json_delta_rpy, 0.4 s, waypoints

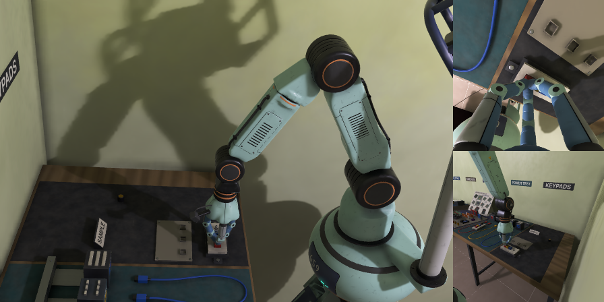R 341 -113 898, 1 -1 -100, -31 -95 0, 0, tips 0 -7 146, 5 2 145, -5 2 145. Base. Camera 841 827 1883, -39 -74 -55, -91 40 11

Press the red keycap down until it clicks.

{"arm": {"position": {"x": -1.4, "y": 1.6, "z": -7.4}, "rotation": {"roll": 0.3, "pitch": 0.6, "yaw": -0.5}, "thumb": {"thumb_x": 0.0, "thumb_y": 7.8, "thumb_z": -4.2}, "index": {"index_x": -11.1, "index_y": -6.2, "index_z": -5.3}, "middle": {"middle_x": 9.9, "middle_y": -5.1, "middle_z": -5.3}}, "base": {"forward": -0.7, "left": 0.1, "turn_left": 0.0}}
